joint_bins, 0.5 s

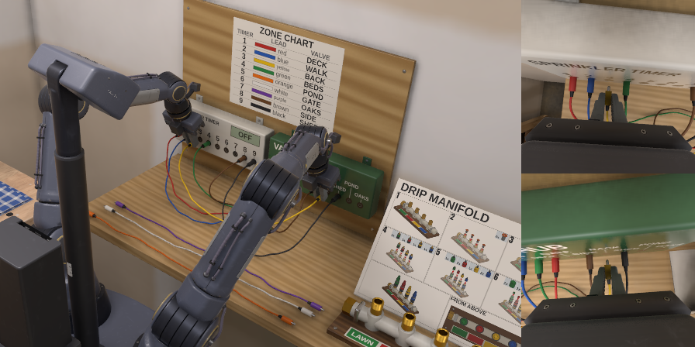R joints -8 26 3 77 -29 58 18, 602 -205 134, 43 0 -90, -1 -100 0, 10. L joints -5 25 4 76 -27 58 13, 603 233 134, 42 0 -91, 0 -100 0, 11. Torso joints 414. Base. Camera -671 -812 1026, 73 46 -52, 57 -82 7

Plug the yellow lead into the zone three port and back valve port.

130 135 129 118 130 130 123 0 129 133 128 120 129 129 125 0 128 128 128 128
